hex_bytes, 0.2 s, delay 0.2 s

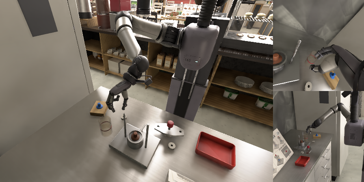R -68 389 407, -2 95 -32, -93 -14 -35, 29, tips 12 18 105, 20 60 106, 5 60 105, -8 34 55. Base. Camera 510, 1 59 80, 100 -2 0

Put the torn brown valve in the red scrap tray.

83A73B8067508C5965AB6800800800800800800800800800800800800800800800
